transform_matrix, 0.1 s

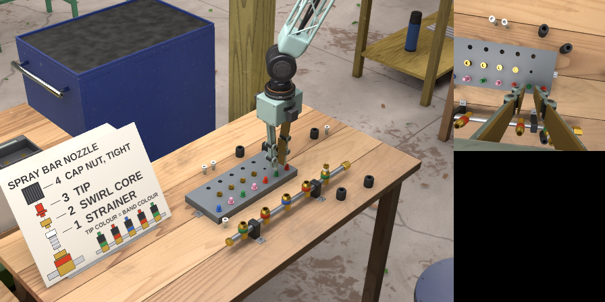R 792 29 86, -2 0 -100, -69 -72 1, 26. Base. Camera 890 1667 1248, 3 -82 -57, -100 -4 0
matrix: 0.721 -0.693 -0.019 0.792 -0.693 -0.721 0.000 0.029 -0.014 0.014 -1.000 0.086; gripper: 0.026
base: 0.000 0.000 0.000

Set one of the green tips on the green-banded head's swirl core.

matrix: 0.720 -0.693 -0.003 0.792 -0.693 -0.720 -0.003 0.029 0.000 0.004 -1.000 0.082
